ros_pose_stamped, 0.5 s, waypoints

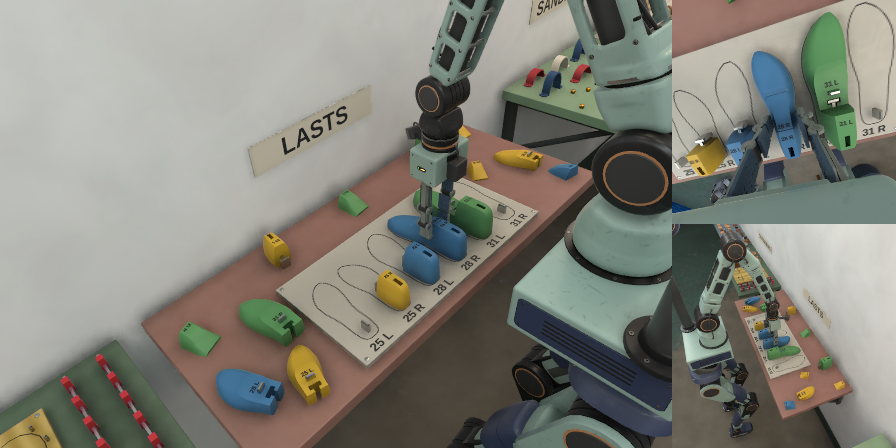R 359 -8 67, 1 0 -100, -1 -100 0, 41. Base. Camera -107 616 724, 60 -48 -64, -68 -73 -10
pose: {position: {x: 0.3595, y: -0.0078, z: 0.0672}, orientation: {x: -1.000, y: 0.006, z: -0.007, w: 0.002}}
gripper: {position: 0.0406}
base: {forward: 0.0000, left: 0.0000, turn_left: 0.000}

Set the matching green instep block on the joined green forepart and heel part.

pose: {position: {x: 0.3594, y: -0.0078, z: 0.0662}, orientation: {x: -1.000, y: 0.005, z: -0.004, w: 0.000}}
gripper: {position: 0.0528}
base: {forward: -0.0001, left: -0.0002, turn_left: 0.000}
